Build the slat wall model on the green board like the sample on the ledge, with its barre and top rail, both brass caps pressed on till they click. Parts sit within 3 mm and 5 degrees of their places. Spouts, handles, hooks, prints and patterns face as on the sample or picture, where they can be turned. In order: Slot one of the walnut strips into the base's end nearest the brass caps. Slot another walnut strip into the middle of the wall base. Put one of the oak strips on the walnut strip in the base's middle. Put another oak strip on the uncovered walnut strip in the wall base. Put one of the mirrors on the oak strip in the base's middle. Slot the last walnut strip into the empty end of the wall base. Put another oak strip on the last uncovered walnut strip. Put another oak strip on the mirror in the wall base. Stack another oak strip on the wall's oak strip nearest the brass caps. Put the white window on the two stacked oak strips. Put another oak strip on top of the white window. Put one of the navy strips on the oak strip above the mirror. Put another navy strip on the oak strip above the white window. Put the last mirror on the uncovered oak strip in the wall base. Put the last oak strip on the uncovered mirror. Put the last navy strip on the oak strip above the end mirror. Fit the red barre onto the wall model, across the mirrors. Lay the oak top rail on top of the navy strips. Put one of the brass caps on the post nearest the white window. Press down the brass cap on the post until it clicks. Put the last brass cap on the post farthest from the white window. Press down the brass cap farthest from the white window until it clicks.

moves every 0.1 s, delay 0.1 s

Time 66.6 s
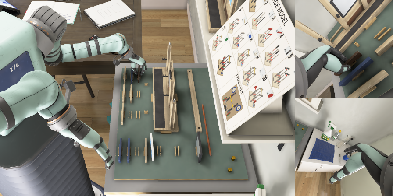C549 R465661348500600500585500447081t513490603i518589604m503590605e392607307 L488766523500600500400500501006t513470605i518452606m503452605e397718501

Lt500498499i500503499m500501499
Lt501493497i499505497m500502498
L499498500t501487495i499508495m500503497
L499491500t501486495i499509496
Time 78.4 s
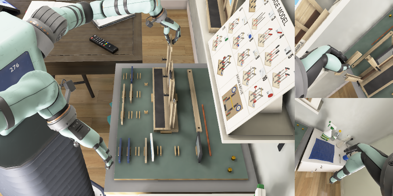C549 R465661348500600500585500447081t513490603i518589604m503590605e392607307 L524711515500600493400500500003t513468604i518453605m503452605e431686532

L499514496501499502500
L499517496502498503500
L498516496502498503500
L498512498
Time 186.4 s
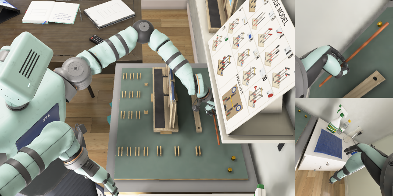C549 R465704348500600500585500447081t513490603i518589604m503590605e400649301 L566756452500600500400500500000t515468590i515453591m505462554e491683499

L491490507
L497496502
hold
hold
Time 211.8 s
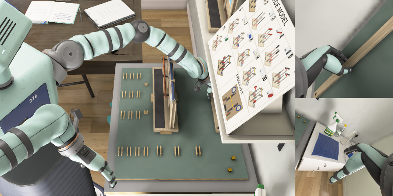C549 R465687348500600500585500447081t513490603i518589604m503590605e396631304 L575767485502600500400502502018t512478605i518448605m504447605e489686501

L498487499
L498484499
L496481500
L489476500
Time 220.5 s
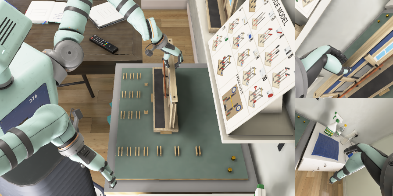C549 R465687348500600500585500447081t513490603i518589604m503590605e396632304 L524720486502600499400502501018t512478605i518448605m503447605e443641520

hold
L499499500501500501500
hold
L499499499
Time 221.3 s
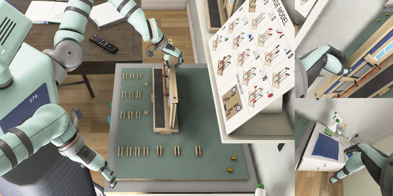C549 R465687348500600500585500447081t513490603i518589604m503590605e396631304 L524721486501600500400501501018t513478605i518448605m503447605e444642520

L498499500
L499500500
L499501499
hold
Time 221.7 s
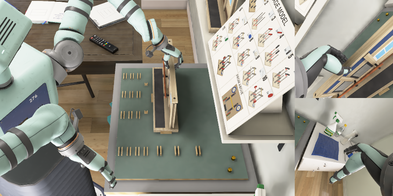C549 R465687348500600500585500447081t513490603i518589604m503590605e396631304 L524722486501600500400501501018t513478605i518448605m503447605e445642520

hold
hold
L498498500501501501500e501504502
L499499500
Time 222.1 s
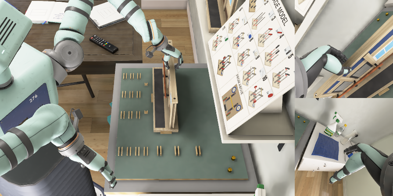C549 R465687348500600500585500447081t513490603i518589604m503590605e396632304 L524722486500600500400500501018t513478605i518448605m503447605e445643521

L499499500
L498499500
hold
L498499500
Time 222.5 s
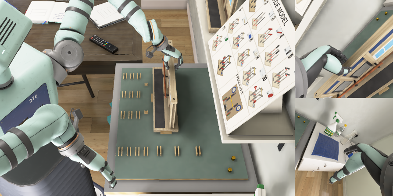C549 R465687348500600500585500447081t513490603i518589604m503590605e396632304 L524722486500600500400500502018t513478605i518448605m503447605e445643521

L499500500
L499502500
Lt500488497m501505498
hold
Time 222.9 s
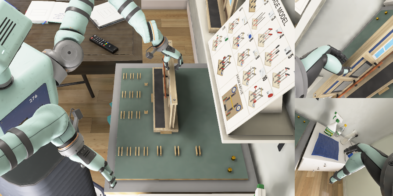C549 R465687348500600500585500447081t513490603i518589604m503590605e396632304 L524723486500600500400500501018t513478605i518448605m503447605e445643521

hold
Lt500494499i499504499m500502499
L499499499t501500500i499500500m499500500
Lt500501500i500499500m499499500
L498498500t500501500i501498500m500498500
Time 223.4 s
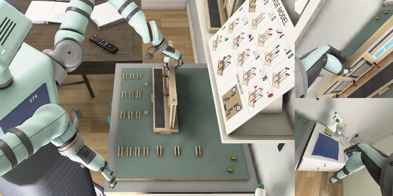C549 R465687348500600500585500447081t513490603i518589604m503590605e396632304 L524724486500600500400500501021t513480605i517447605m503447605e446643521

L498495500t500502500i501498500m500497500
L499491500t500503500i500497500m500497500
L499483500
L498475497t500500499i500498500m500498500
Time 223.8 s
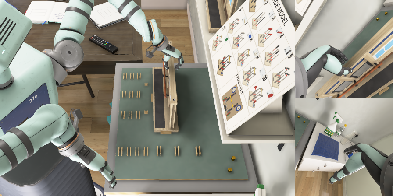C549 R465687348500600500585500447081t513490603i518589604m503590605e396632304 L524720486500600501400500501026t513482605i518444605m503444605e444642520

L498477482500501500500i500498500m500498500
L498483465500502500500t500498499
L499488452500504500500
L499492447500505500500t500499500
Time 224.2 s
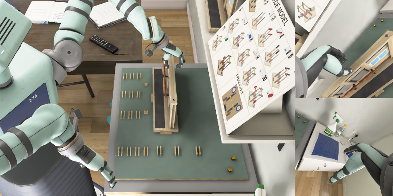C549 R465687348500600500585500447081t513490603i518589604m503590605e396632304 L524713473500600501400500505026t513481604i518442605m503442605e448643520

L498494445499505499500
L497494444499505499500
L497493445499505500500
L498494445499505500500
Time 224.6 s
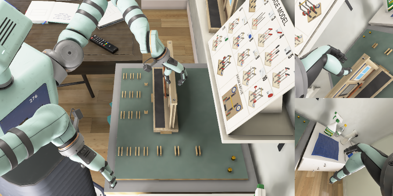C549 R465687348500600500585500447081t513490603i518589604m503590605e396631304 L523710449500600500401500512026t513480604i518442605m503442605e465652516

L498494444500505500500
L498494444500505500500e549530467
L498494445500505499500e544525461
L497493445500505499500
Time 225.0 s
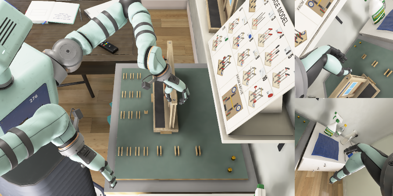C549 R465687348500600499585500447081t513490603i518589604m503590605e396631304 L523708424500600501402500519026t513480604i518442605m503442605e486665503

L497494445499504500500
L497495446499504500500
L497498450500504499500
L498501458
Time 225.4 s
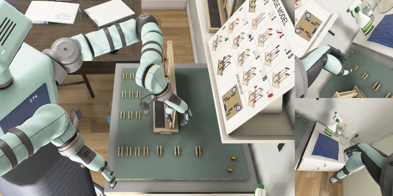C549 R465687348500600500585500447081t513490603i518589604m503590605e396631304 L522707401500600501403500525026t513480604i518442605m503442605e499671481

L498502475
L498500491
L499499499
hold
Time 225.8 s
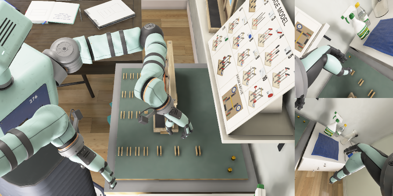C549 R465687348500600500585500447081t513490603i518589604m503590605e396631304 L522708394500600500403500526026t513480604i518442605m503442605e501672474

hold
hold
L498498500
R499502500e501504499 L498497501e501501500
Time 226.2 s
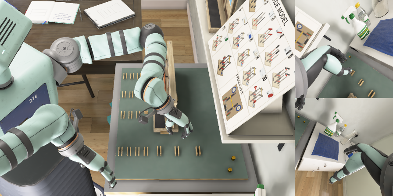C549 R465687348500600500585500447081t513490603i518589604m503590605e396631304 L522708394500600500403500526026t513480604i518442605m503442605e501673475

R499506500e503509498 Le502503500
R500510500e504513497 Le503506499
R500513499e504515497 L499497500e503507498
R499516499e505519496 Le504509497
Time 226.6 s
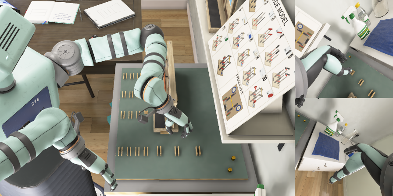C549 R465693347500600500585500447081t513490603i518589604m503590605e397636303 L522708394500600500403500526026t513480604i518442605m503442605e502674474

R499516500501500500500e505520496 Le504510497
R499516500e505520496 Le505510497
R498515500500500500500e505520496 L498497500e504510497
R497512501e505518497 L499498500e504509497
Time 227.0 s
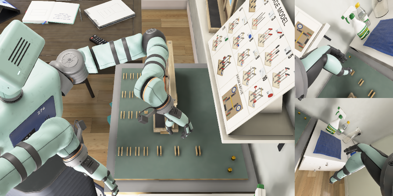C549 R465700347500600500585500447081t513490603i518589604m503590605e399643302 L522708394501600500403500526026t513480604i518442605m503442605e503677474

R498509501e504514497 L499498500e503508497
R498505501e503509498 L498499500e503506497
R497501501e502505499
hold
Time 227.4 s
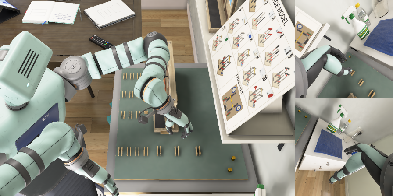C549 R465704348500600500585500447081t513490603i518589604m503590605e400649301 L522708394501600500403501526026t513480604i518442605m503442605e504681473

hold
hold
hold
Le500499500
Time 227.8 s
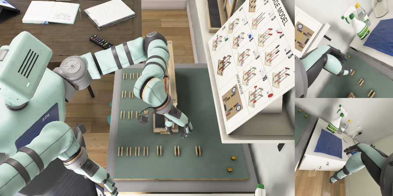C549 R465704348500600500585500447081t513490603i518589604m503590605e400649301 L522708394501600500403500526026t513480604i518442605m503442605e504681473

Le497487503
Re501502499 Le493478504
Le492476502
Le491476503
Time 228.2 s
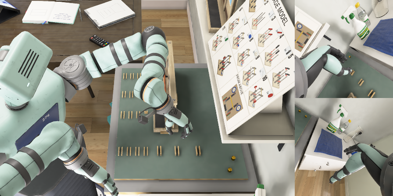C549 R465704348500600500585500447081t513490603i518589604m503590605e400649301 L522708394501600500403501526026t513480604i518442605m503442605e501672475

Le491477501
L499498500e491478500
Le490477499
Le491480498
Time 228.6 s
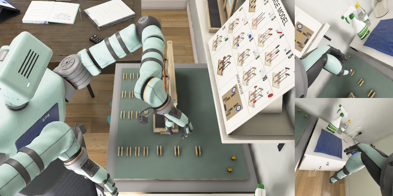C549 R465704348500600500585500447081t513490603i518589604m503590605e400649301 L522708394501600500403500526026t513480604i518442605m503442605e497662475

hold
hold
hold
hold
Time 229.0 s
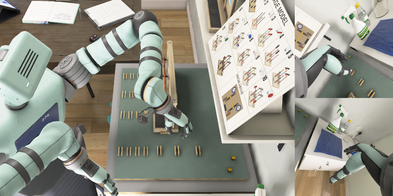C549 R465704348500600500585500447081t513490603i518589604m503590605e400649301 L522708394501600500403500526026t513480604i518442605m503442605e495659475

hold
L507504500
L517512500
L527524500
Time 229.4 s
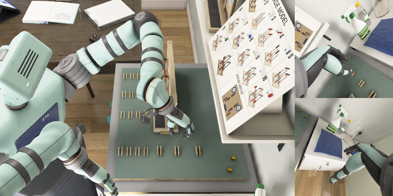C549 R465704348500600500585500447081t513490603i518589604m503590605e400649301 L526711394500600500403500526026t513480604i518442605m503442605e497661475

L534534500
L536539501499500500500
L536540501e511520490
L536539500
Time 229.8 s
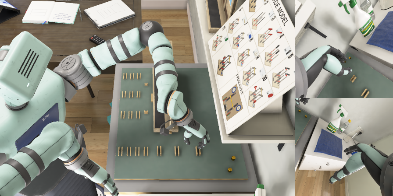C549 R465704348500600500585500447081t513490603i518589604m503590605e400649301 L542728394499600500403499526026t513480604i518442605m503442605e501669472

L536539500
L537540501
L538539500
L539537500
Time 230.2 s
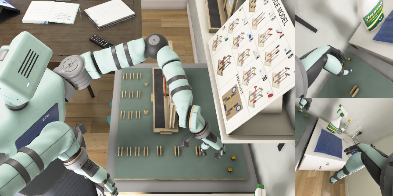C549 R465704348500600500585500447081t513490603i518589604m503590605e400649301 L559746393499600500403499526026t513480604i518442605m503442605e506680465

L540534500
L537531500
L530526500
L517516500
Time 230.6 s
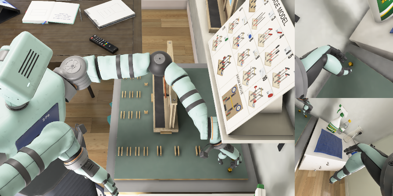C549 R465704348500600500585500447081t513490603i518589604m503590605e400649301 L575760393499600500403499526026t513480604i518442605m503442605e509692456

L506505500500501499500
hold
hold
hold
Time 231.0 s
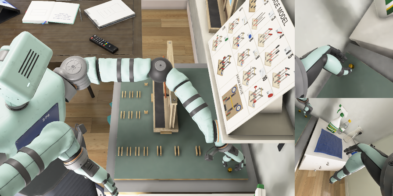C549 R465704348500600500585500447081t513490603i518589604m503590605e400649301 L577762393500600500404500527026t513480604i518442605m503442605e509694454

L499499500
L499500500t500498500i500502500m500502500
L499506500t500496500i500504500m500505500
L499512499
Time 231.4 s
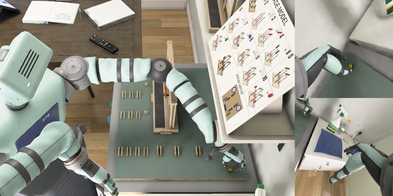C549 R465704348500600500585500447081t513490603i518589604m503590605e400649301 L577763393500600500404500527023t513479604i518443605m503443605e509695454

L499512499t500496500i500504500m500505500e500507491
L498508499t500497500i500504500m500505500
L498503500t500497500i500504500m500505500
Lt500497500i500504500m500505500
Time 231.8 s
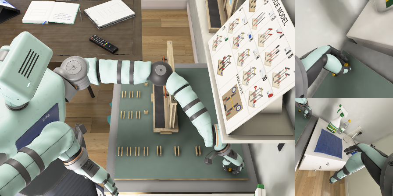C549 R465704348500600500585500447081t513490603i518589604m503590605e400649301 L577768393500600500404500527013t513475604i518448605m503450605e509697452

Lt500497500i500504500m500505500
Lt500501500i500504500m500500499
L499499500i500505500m500499499
Li500505500
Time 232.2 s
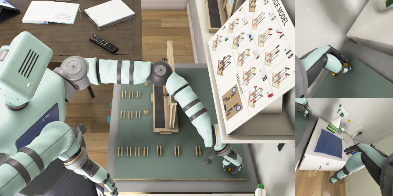C549 R465704348500600500585500447081t513490603i518589604m503590605e400649301 L577768393500600500404500527011t513475604i518453605m503451605e509697452

Li500505500
Lt500495499i500501499m500501500
Lt500494499
L498497500t500494499i500500499m500502500
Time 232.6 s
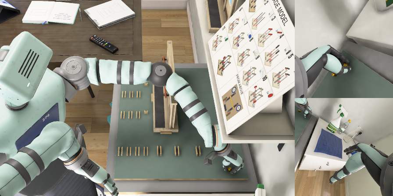C549 R465704348500600500585500447081t513490603i518589604m503590605e400649301 L577768393500600500404500527009t513474604i518455605m503451605e509697452

L498494500
L498490501i499503499
L498484501t500496499m500503499
L497480501
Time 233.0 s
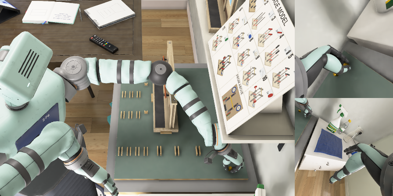C549 R465704348500600500585500447081t513490603i518589604m503590605e400649301 L577765393500600500404500527008t513473604i517455605m503451605e509695453

L488477507t500495499i500503499
L479474515
L470472523
L464472528t500494499i500504499m501503499
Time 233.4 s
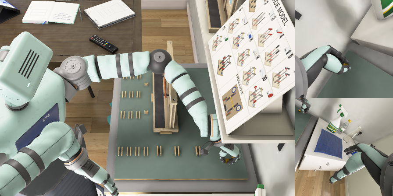C549 R465704348500600500585501447081t513490603i518589604m503590605e400649301 L569754399501600500404501527007t513473604i518455605m503451605e507686465

L463471530t500493498m501504498
L465470530
L466469530t500492498i499504499m500505498e480480536
L467468530
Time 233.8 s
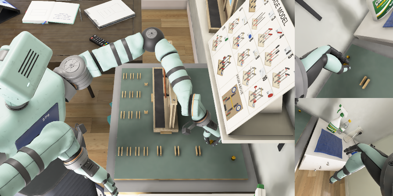C549 R465704348500600500585501447081t513490603i518589604m503590605e400649301 L554742412501600499404501527006t513472604i518456605m504451605e499677484

L467467530
L467467530
L467467531
L467468531
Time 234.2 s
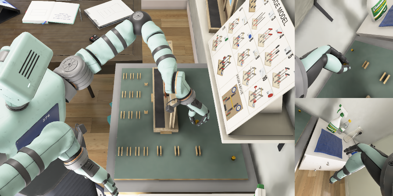C549 R465704348500600500585501447081t513490603i518589604m503590605e400649301 L541728426501600499404501527006t513472604i517457605m503451605e487673500

L467468531
L468471530
L471480528
L475489524
